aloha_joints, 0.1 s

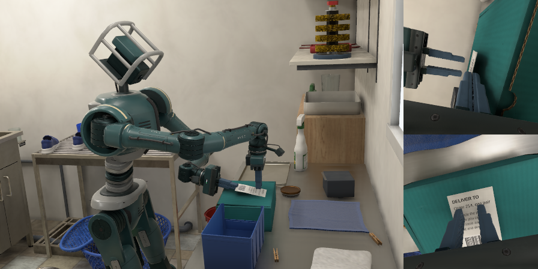R joints 82 5 -85 61 81 -90 54, 541 2 1007, 0 -1 -100, 4 -100 1, 22. L joints 41 24 -91 115 -39 -82 0, 449 -1 996, 97 -17 -17, -17 -1 -99, 0. Torso joints 489. Base. Camera 765 -1575 1598, -26 94 -24, 97 25 -6
[0.717, 0.412, -1.586, 2.006, -0.687, -1.426, 0.002, 0.00, 1.427, 0.083, -1.490, 1.064, 1.411, -1.568, 0.936, 0.20, 0.489, 0.000, 0.000, 0.000]

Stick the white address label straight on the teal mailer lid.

[0.718, 0.413, -1.585, 2.008, -0.685, -1.426, 0.001, 0.00, 1.412, 0.086, -1.495, 1.069, 1.401, -1.553, 0.939, 0.20, 0.489, 0.000, 0.000, 0.000]
